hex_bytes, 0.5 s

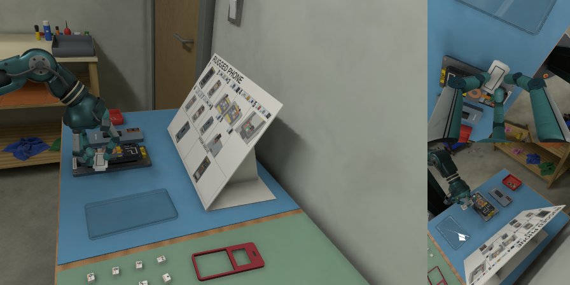R -257 430 638, 7 100 1, -96 7 -27, 27, tips 0 -26 153, 17 10 151, -17 10 151. Base. Camera 498, 5 49 87, 100 -9 0

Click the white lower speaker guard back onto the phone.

5289558248387F7708E9D800800800800800800800800800800800800
